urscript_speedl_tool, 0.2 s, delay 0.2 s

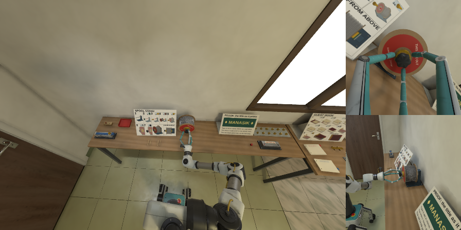R 137 1010 560, 5 0 100, 96 -27 -5, 56, tips 0 -35 200, 30 17 199, -30 17 199. Base. Camera 1905, 0 79 61, 100 0 0

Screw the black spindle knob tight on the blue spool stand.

speedl(in_tool([0.000, 0.000, 0.000, 0.00, 0.00, 0.00]), a=5)
rq_move(176)
set_thumb([0.000, 0.015, -0.003])
set_index([-0.013, -0.009, 0.001])
set_middle([0.013, -0.006, 0.000])
set_base([0.000, 0.000, 0.00])
